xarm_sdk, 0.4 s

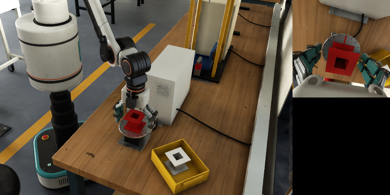R 219 -701 932, 0 0 -100, 71 -70 0, 116. Camera -48 -1413 1619, 32 74 -60, 93 -37 4
arm.set_servo_cartesian([219.0, -700.6, 931.9, -179.8, -0.1, 45.2])
arm.set_gripper_position(823)

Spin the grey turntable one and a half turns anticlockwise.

arm.set_servo_cartesian([219.1, -699.2, 933.9, -179.8, 0.0, 38.2])
arm.set_gripper_position(820)
